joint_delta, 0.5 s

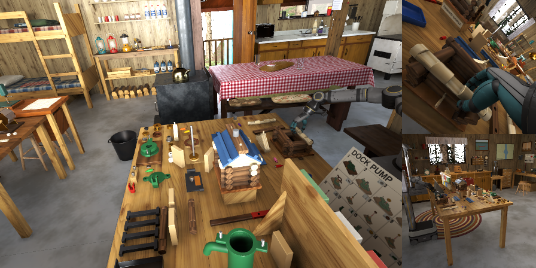R joints 112 79 71 71 -41 53 -57, 283 -478 886, -1 3 -100, 100 -1 -1, 31, tips 12 17 104, 17 60 106, 3 60 105. Torso joints 578. Base. Camera 939 586 1545, -7 -87 -49, -99 12 -6

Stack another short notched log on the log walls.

R503483509504508512507507t500497500i501504500m500504500 B500500500
